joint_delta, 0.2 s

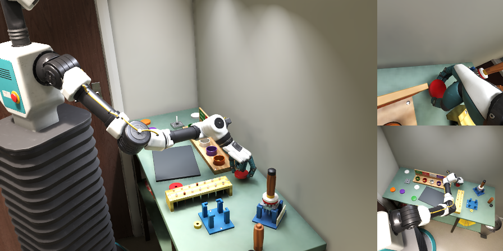R joints 7 47 67 11 -67 74, 366 -688 36, 0 0 -100, 16 -99 0, 47, tips 15 16 124, 24 78 125, 6 78 125, -10 41 57, -21 40 52. Torso joints 443. Base. Camera -712 -1261 873, 71 54 -46, 58 -81 -6

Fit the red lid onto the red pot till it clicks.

R408527673516392600485t502533491i498483496m500483495r500501499l500500500 B500500500
